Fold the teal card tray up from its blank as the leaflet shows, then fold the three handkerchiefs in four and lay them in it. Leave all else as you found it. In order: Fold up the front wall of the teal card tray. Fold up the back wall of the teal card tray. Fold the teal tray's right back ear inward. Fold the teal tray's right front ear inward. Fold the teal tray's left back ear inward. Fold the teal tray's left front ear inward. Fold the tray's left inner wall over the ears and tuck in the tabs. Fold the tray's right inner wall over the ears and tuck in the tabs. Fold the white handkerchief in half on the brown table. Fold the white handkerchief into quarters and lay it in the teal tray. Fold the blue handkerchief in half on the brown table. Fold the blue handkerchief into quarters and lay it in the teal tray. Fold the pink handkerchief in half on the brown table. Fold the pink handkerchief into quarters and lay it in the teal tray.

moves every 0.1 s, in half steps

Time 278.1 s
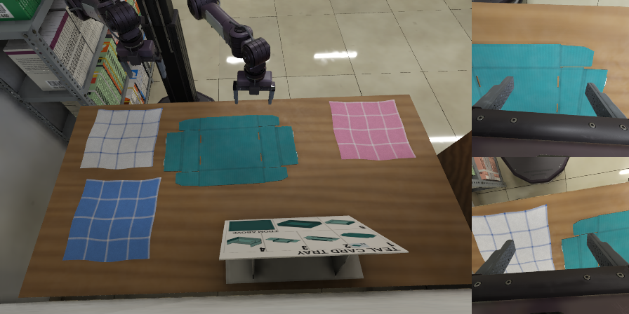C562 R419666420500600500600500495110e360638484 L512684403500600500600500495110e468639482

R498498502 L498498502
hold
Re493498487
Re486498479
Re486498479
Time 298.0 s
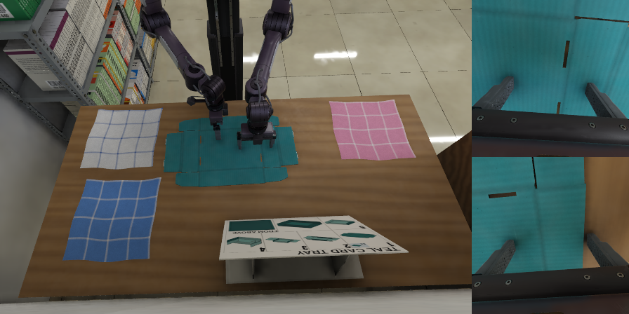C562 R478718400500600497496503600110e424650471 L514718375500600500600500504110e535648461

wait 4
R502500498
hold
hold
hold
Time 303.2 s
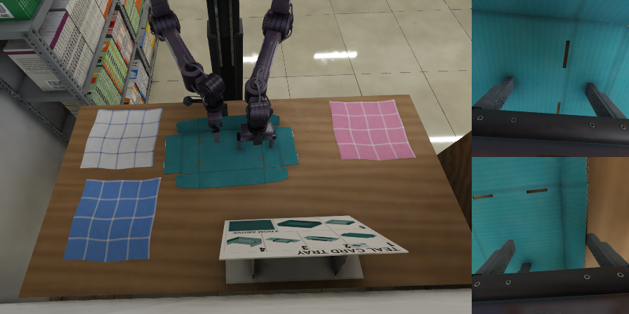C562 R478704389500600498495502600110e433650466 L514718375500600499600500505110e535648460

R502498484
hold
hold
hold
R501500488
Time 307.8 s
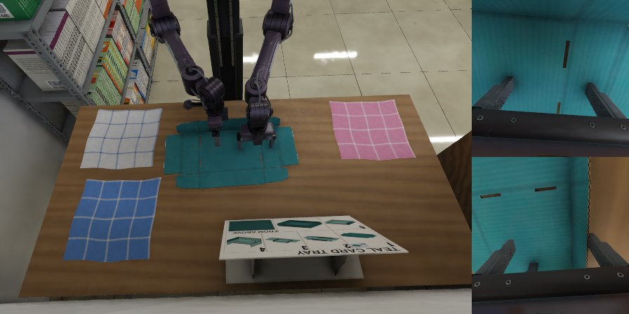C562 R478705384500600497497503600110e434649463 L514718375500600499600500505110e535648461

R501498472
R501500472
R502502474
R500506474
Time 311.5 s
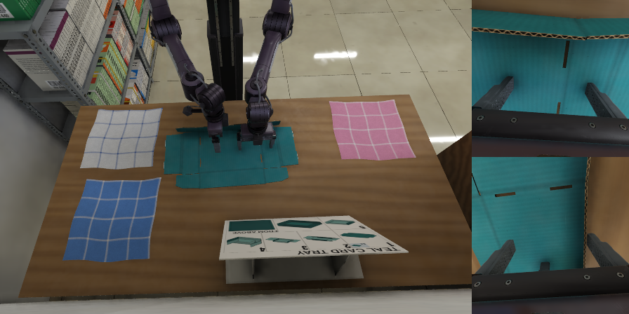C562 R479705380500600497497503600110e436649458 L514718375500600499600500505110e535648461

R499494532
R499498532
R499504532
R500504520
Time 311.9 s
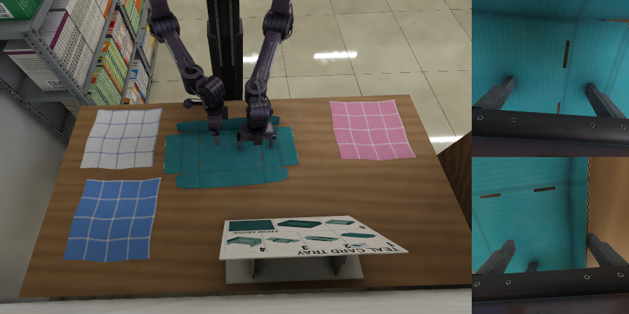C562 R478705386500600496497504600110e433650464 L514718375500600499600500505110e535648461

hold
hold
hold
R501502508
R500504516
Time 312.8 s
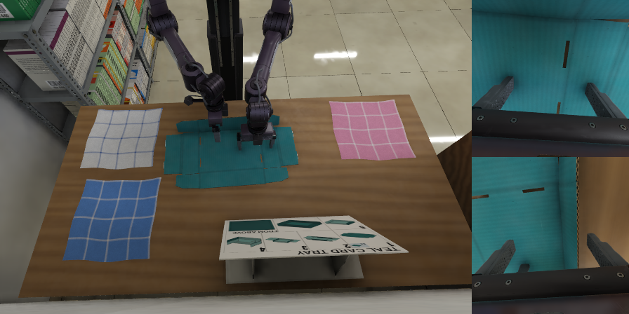C562 R478706390500600497497503600110e431650467 L514718375500600499600500505110e535648461

hold
R498482498
R495464492500498500500
R496466482500496500500
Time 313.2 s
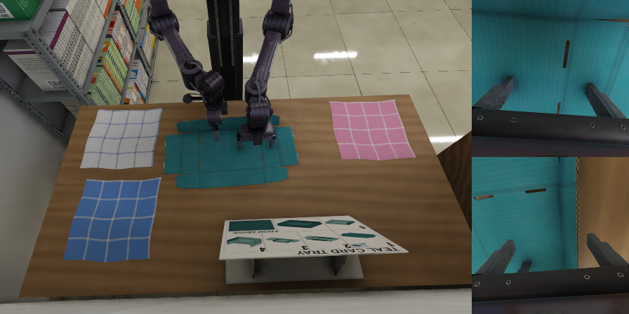C562 R478702389500600496496504600110e433650468 L514718375500600499600500505110e535648461

R499476468
R501486448
R504492431
R506500431502500502500
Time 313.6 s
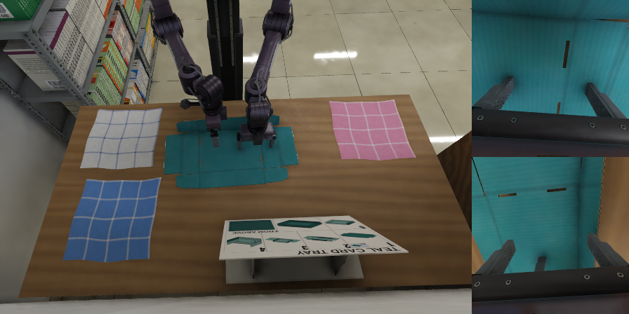C562 R478699379500600497495503600110e437649459 L514718375500600499600500505110e535648461

R504506435
R504514437502500500500
R504520437504500500500
R504524437504500500500
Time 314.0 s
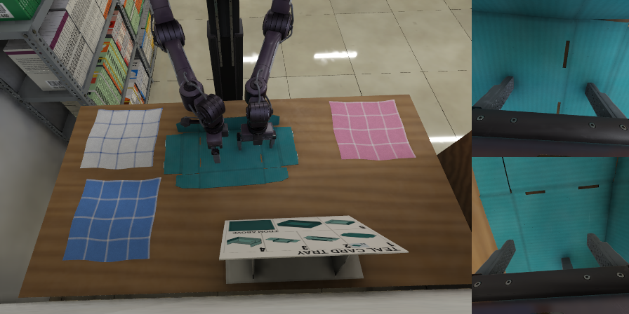C562 R479702364500600500495500600110e441644445 L514718375500600499600500505110e535648461

R504530439502500500500
R503534445502500500500
R501536452502500500500
R502538462502500500500
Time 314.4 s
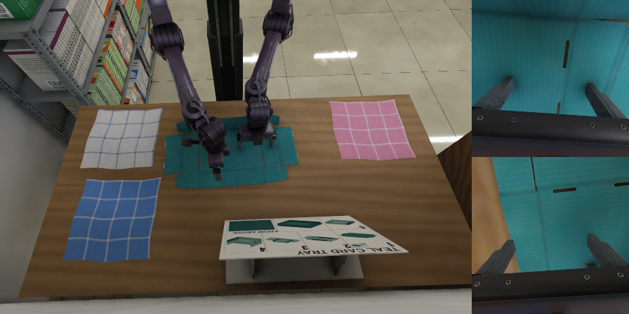C562 R479708353500600502495498600110e443637430 L514718375500600499600500505110e535648461

R502536474502500500500
R500532484
R499526490
R500514496
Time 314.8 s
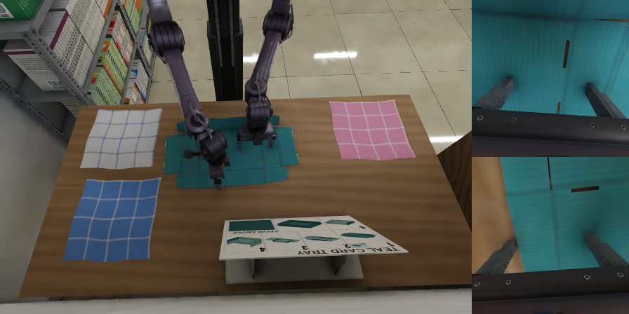C562 R479717347500600504495496600110e445630421 L514718375500600499600500505110e535648461

hold
hold
hold
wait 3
R498498504
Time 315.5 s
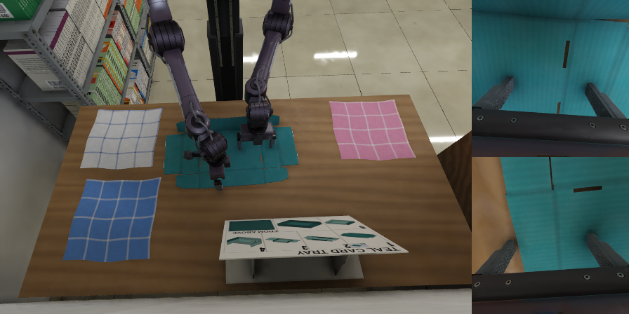C562 R480717347500600503495497600110e445629421 L514718375500600499600500505110e535648461

hold
hold
hold
R500502500
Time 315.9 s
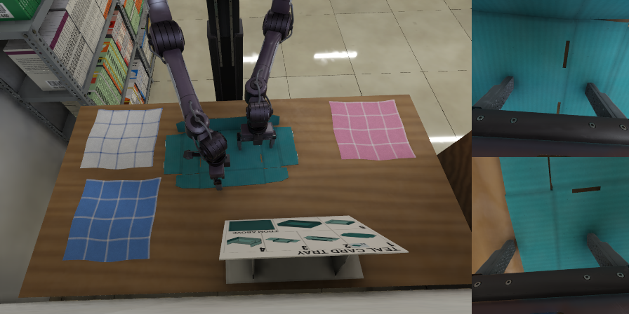C562 R479717347500600503495497600110e445630422 L514718375500600499600500505110e535648461

R500504500
R500504502
R502502502
hold
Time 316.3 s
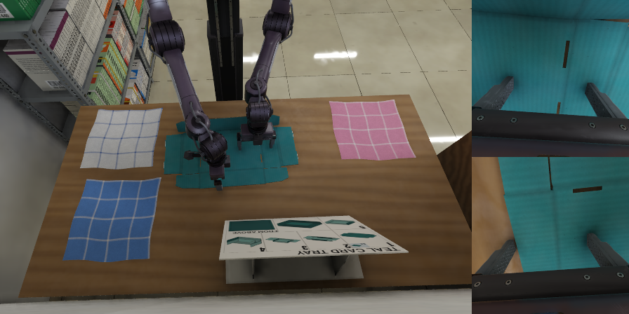C562 R480718347500600503495497600110e445629421 L514718375500600499600500505110e535648461

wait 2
R498500502
R499500506
R499500508
R499500510
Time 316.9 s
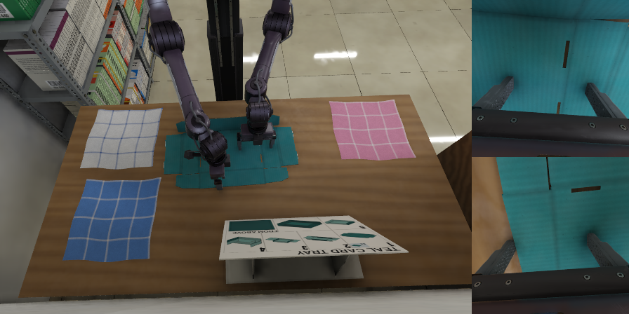C562 R480718348500600503495497600110e445630422 L514718375500600499600500505110e535648461

R499500512
R499502514
R500502516
R500502516
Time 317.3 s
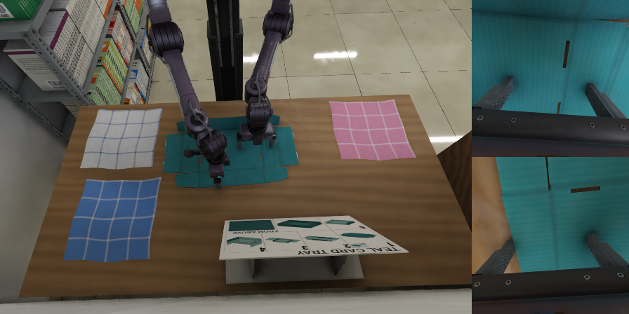C562 R479718349500600502495498600110e444632424 L514718375500600500600500504110e535648461

R502502516
R503502516
L501520506
hold
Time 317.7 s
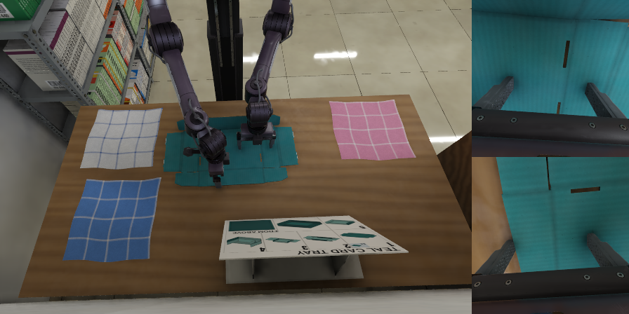C562 R479718349500600502496498600110e443633425 L514718375500600500600500503110e535648461

hold
R503502514
R503500514
R505496514
R505494512
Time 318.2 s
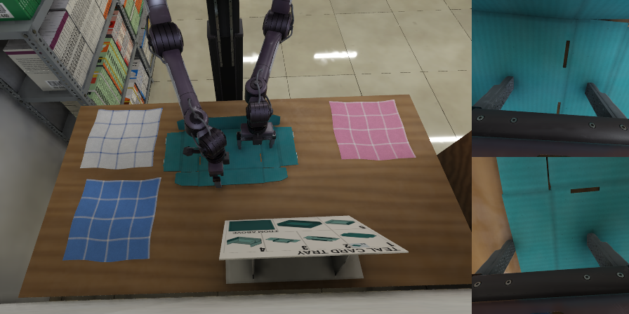C562 R479717349500600502496498600110e443634426 L514718375500600500600500503110e535648461

R505494512
R505494512
R505492512
R505490514
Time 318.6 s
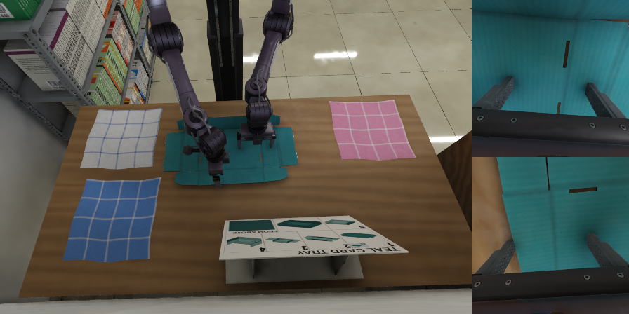C562 R479716350499600502496498600110e443634426 L514718375500600500600500503110e535648461

R505488514
R505488514
R505486514
R503484516
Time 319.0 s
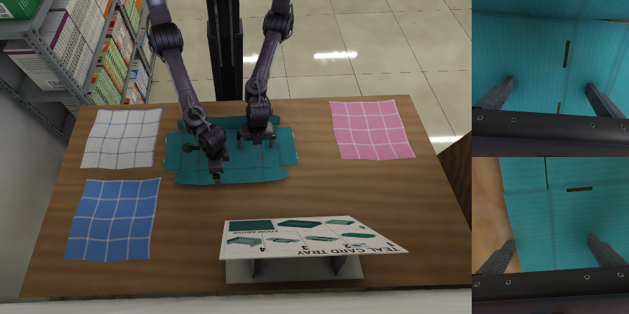C562 R479713351499600503495497600110e443636428 L514718375500600500600500503110e535648461

R501484510 L503520506
R499486506
R499486506
R501488508 L503522506
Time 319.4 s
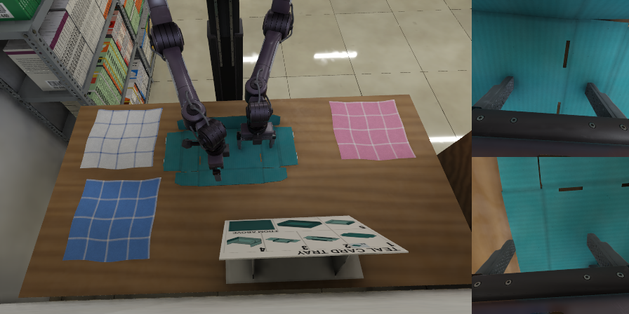C562 R479710353500600503495497600110e443637431 L514718375500600500600500503110e535648461

R501490510
R499490508
R500494504
hold
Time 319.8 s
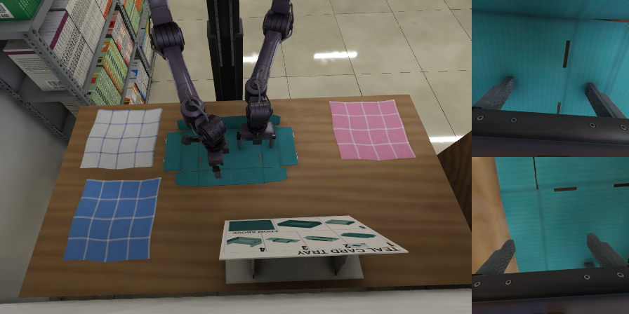C562 R479708355500600503495497600110e442638432 L514718375500600500600500503110e535648461

R500500500
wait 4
R502500498
hold
hold
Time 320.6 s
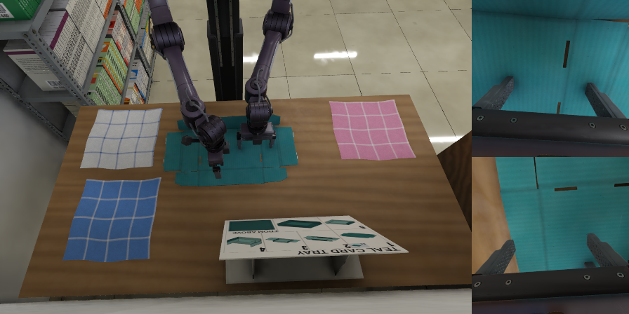C562 R479708354500600503495497600110e443638432 L514718375500600500600500503110e535648461

hold
R500506496
R499512488500502500500
R498518482
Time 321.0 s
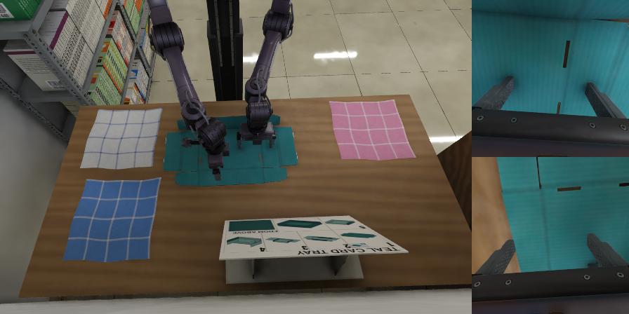C562 R479709353500600503496497600110e443637431 L514718375500600500600500503110e535648461

R498522482502502500500
R499524486502502500500
R501524490
R501524492500502500500
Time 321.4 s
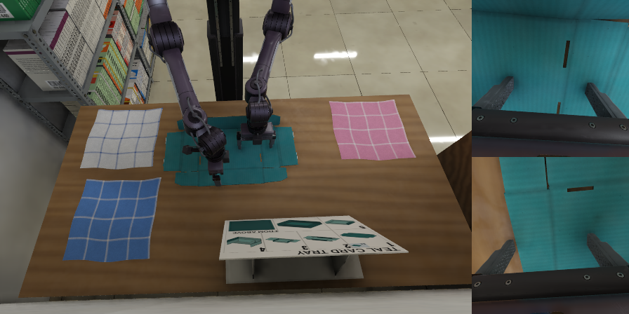C562 R479714350500600505497495600110e444633425 L514718375500600500600500503110e535648461

R499520494
R500518498 L503520506
R500514500
hold
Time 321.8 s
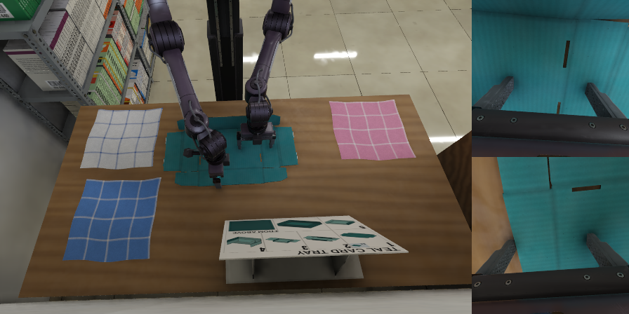C562 R479718349500600504497496600110e445631423 L514718375500600500600500503110e535648461

hold
hold
R498504504 L503522506
R499504508
R499504510
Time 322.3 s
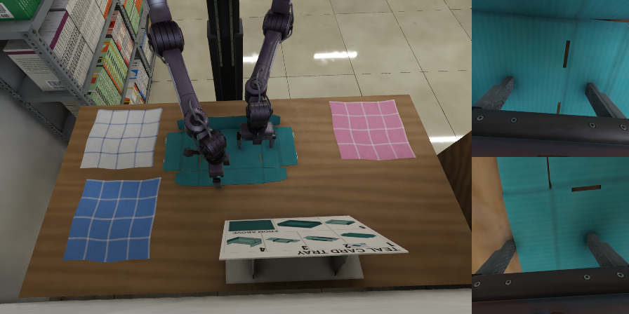C562 R479718349500600504497496600110e444632423 L514718375500600500600500503110e535648461

R499506512
R499506514
L503520506
R500506516
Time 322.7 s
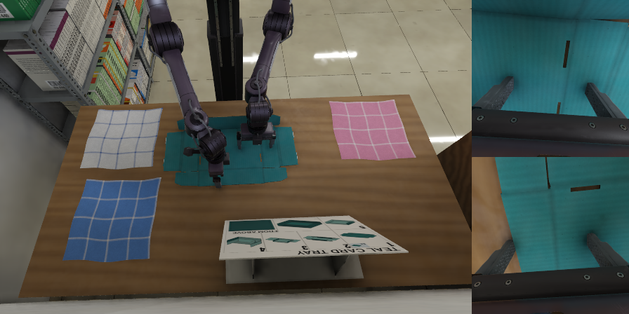C562 R479718350500600503498497600110e444633425 L514718375500600500600500503110e535648461

R500506518
hold
R500506516
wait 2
R499504514
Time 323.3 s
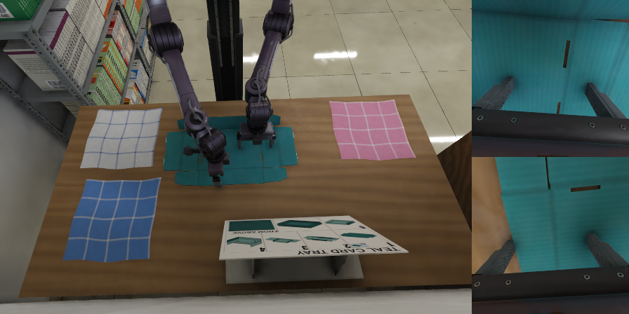C562 R479718350500600502498498600110e443634425 L514718375500600500600500502110e535648461

R499500514
R499496514
R501494514
R501494514
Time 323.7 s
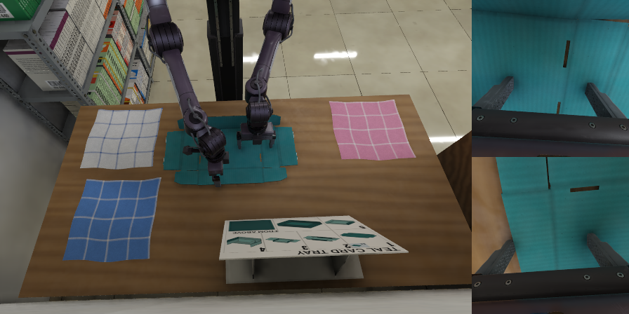C562 R479717350500600503498497600110e443634426 L514718375500600500600500502110e535648461

R501492512
R501490512
R501490514
R501488514
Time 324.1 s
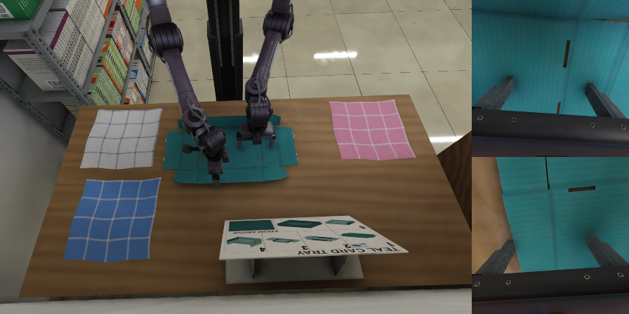C562 R479715351500600503498497600110e443635427 L514718376500600500600500502110e535648461

R502486516
R502486516 L502520504
R502488516
hold
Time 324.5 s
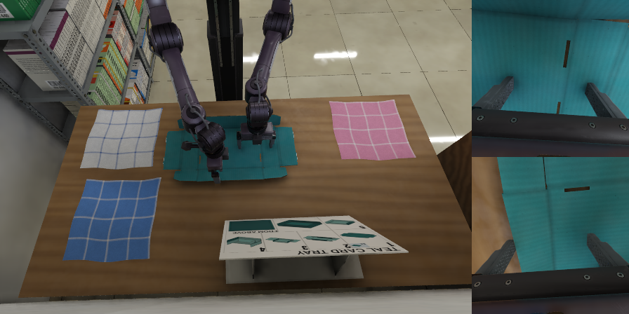C562 R478712352500600503498497600110e442636429 L514718376500600500600500502110e535648461

R501498512
hold
hold
R501496514
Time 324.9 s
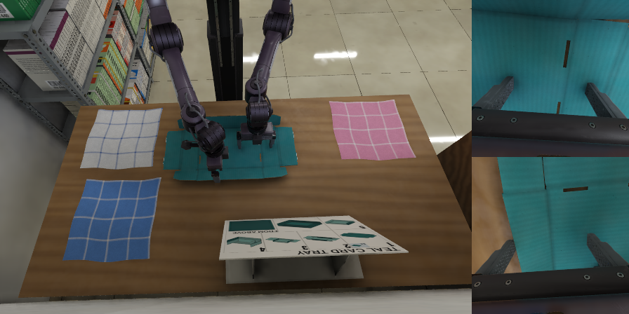C562 R478711352500600503498497600110e442637429 L514718376500600500600500502110e535648461

R502490518
R502486520
R502486522
R500488524
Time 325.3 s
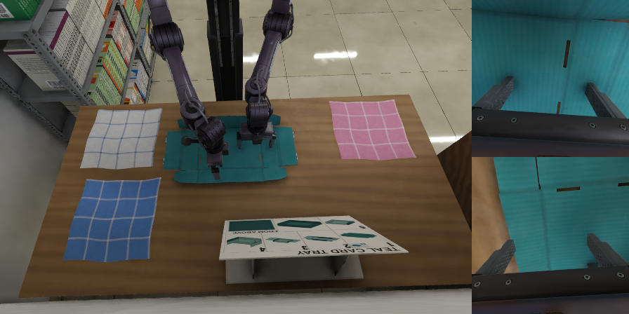C562 R479709355500600504498496600110e442639433 L514718376500600500600500502110e535648461

R500486516
R499488514
R500488516
R500488518
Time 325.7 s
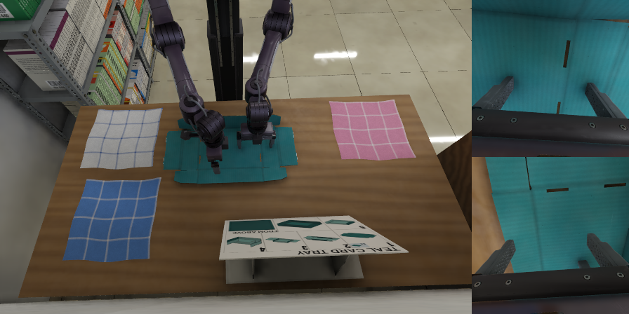C562 R478706359500600504497496600110e442641437 L514718376500600500600500502110e535648461

R500490518
R500494520
R500498522
R500502524
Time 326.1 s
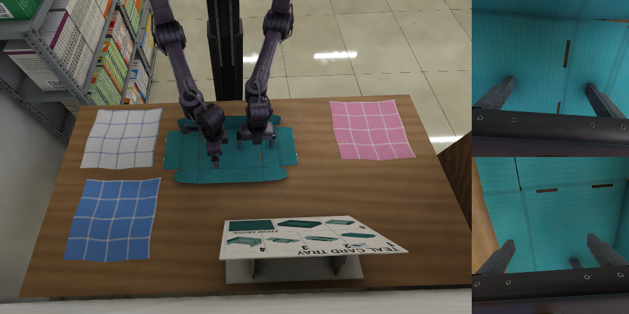C562 R478704363500600504497496600110e442643441 L514718376500600500600500502110e535648461

R500502522
R499502512
hold
R500500500
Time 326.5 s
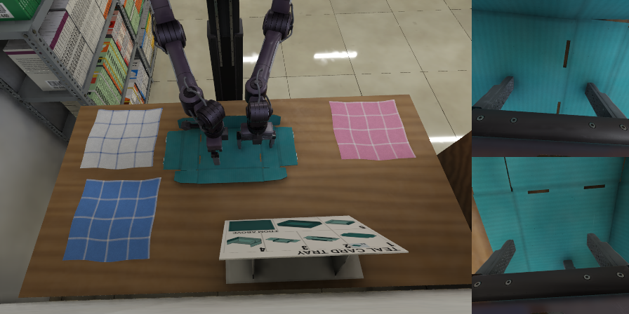C562 R478704366500600505497495600110e442644444 L514718376500600500600500502110e535648461

hold
R500500498
R501502490
R502506478
R501510468
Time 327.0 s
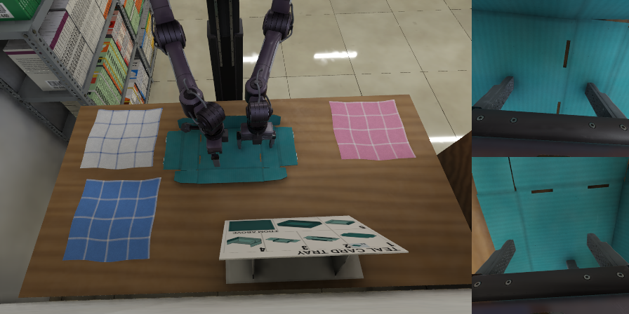C562 R478705364500600505497495600110e442643441 L514718376500600500600500502110e535648461

R500514462502502500500
R500518460
R502520460
R502522462
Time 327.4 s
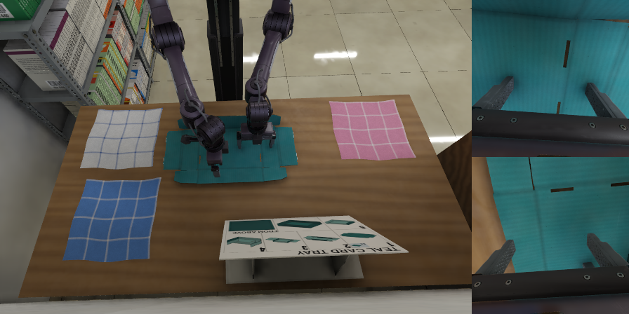C562 R479709355500600506498494600110e443638431 L514718376500600500600500502110e535648461

R501524464
R500528476
R499528490
R500524498
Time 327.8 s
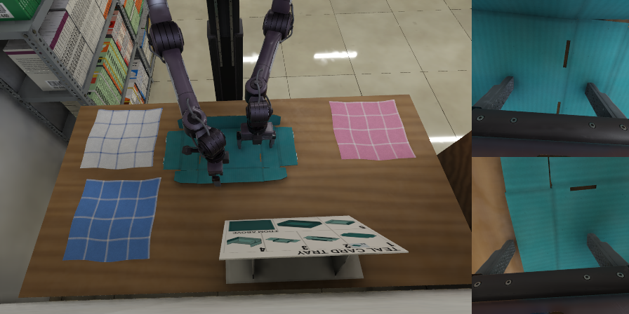C562 R479715350500600506498494600110e444632424 L514718376500600500600500502110e535648461

R500518500
R500512500
hold
hold
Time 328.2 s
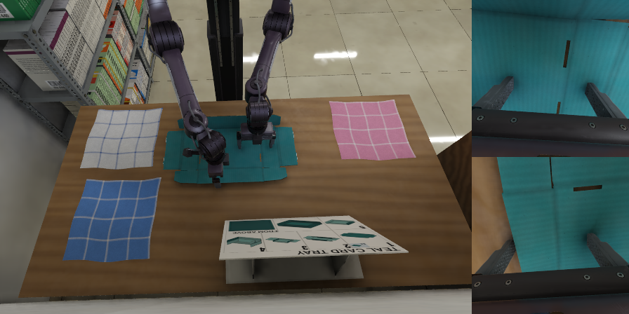C562 R479718349500600505498495600110e444631423 L514718376500600500600500502110e535648461

hold
R499500506
R499500512
R499500512
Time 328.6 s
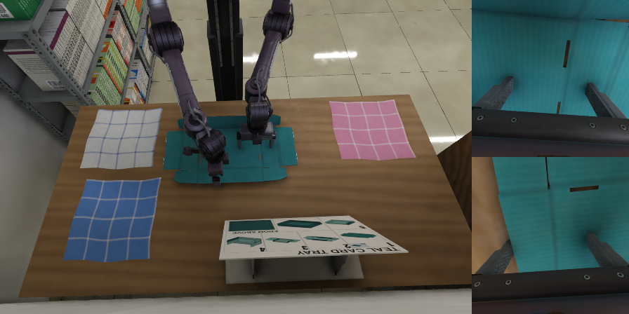C562 R479718351500600505498495600110e444632424 L514718376500600500600500502110e535648461

R499498508
R499494508
R499490510
R499488510
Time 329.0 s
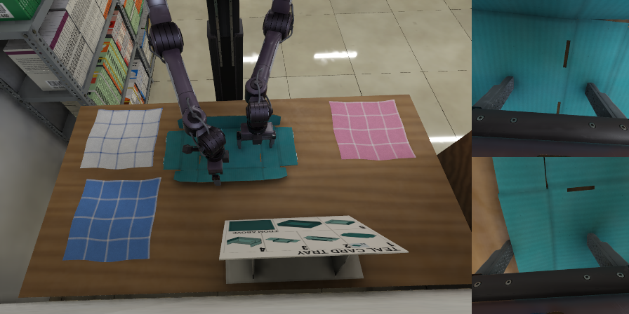C562 R479716351500600505498495600110e443634426 L514718376500600500600500502110e535648461

R499486512
R499484514
R499484514
R500484516
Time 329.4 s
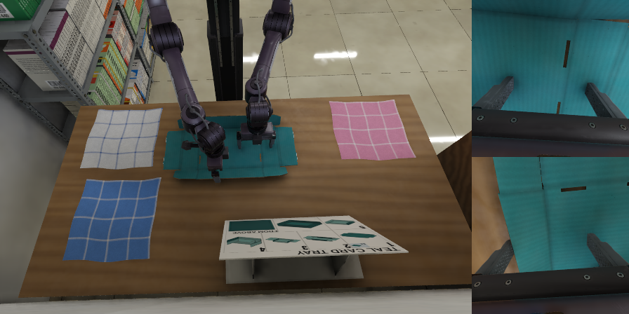C562 R479712353500600505498495600110e443636429 L514718376500600500600500502110e535648461

R500482518
R500482520
R498484522
R498486522
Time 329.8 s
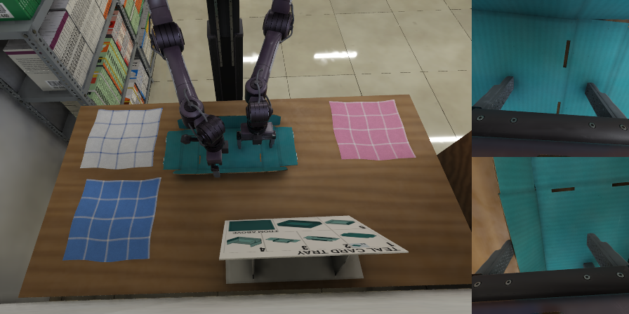C562 R478708356500600505498495600110e442639433 L514718376500600500600500502110e535648461

R498488522
R500494516
hold
hold
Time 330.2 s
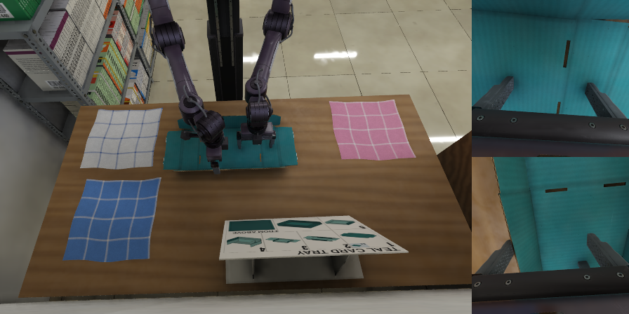C562 R478707358500600505498495600110e442641436 L514718376500600500600500502110e535648461

R500496516
R499492528
R499492534
R499494536
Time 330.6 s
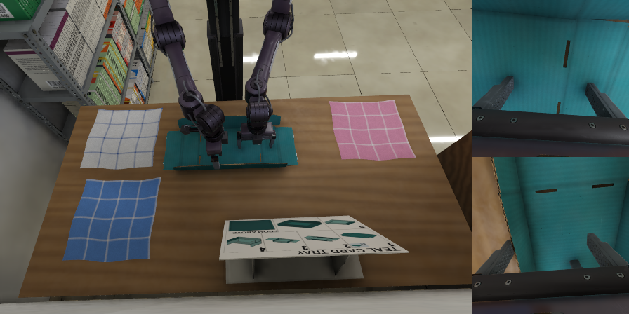C562 R478705364500600504498496600110e442643441 L514718376500600500600500502110e535648461

R499498536
R499502532
R499506530
R499510530
